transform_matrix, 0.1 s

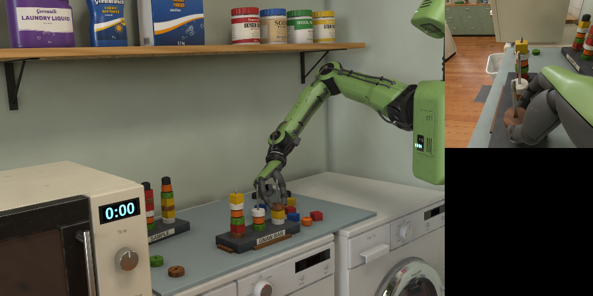R 431 -272 101, -18 53 -83, 95 32 0, 19, tips 15 23 124, 15 69 126, 6 45 63, -10 43 56. Base. Camera 785 1086 508, -14 -98 -17, -99 15 -5
matrix: -0.267 0.946 -0.182 0.431 0.781 0.323 0.534 -0.272 0.565 0.000 -0.825 0.101; gripper: 0.019; thumb: 0.015 0.023 0.124; index: 0.015 0.069 0.126; middle: 0.006 0.045 0.063; ring: -0.010 0.043 0.056
base: 0.000 0.000 0.000

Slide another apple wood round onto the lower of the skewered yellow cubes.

matrix: -0.255 0.951 -0.174 0.431 0.785 0.309 0.537 -0.272 0.565 0.000 -0.825 0.097; gripper: 0.003; thumb: 0.016 0.041 0.120; index: 0.018 0.051 0.121; ring: -0.010 0.042 0.057
